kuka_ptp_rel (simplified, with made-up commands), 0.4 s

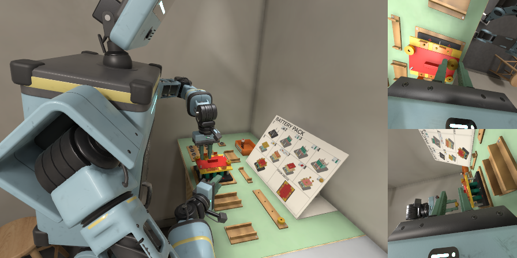R joints 49 31 -98 115 -67 -41 13, 326 70 132, 60 80 0, 0 0 -100, 28. L joints 88 60 -95 136 -106 83 -1, 299 236 147, 0 0 -100, -98 -20 0, 25. Torso joints 502. Base. Camera 183 -563 633, 7 91 -40, 100 -8 0

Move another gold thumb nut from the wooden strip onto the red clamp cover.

R: PTP_REL {A1 0.02, A2 -0.01, A3 0.00, A4 0.02, A5 0.04, A6 -0.01, A7 -0.06}
L: PTP_REL {A1 -2.69, A2 3.97, A3 2.05, A4 3.45, A5 -1.61, A6 0.54, A7 24.45}
L: GRIP(14.6)
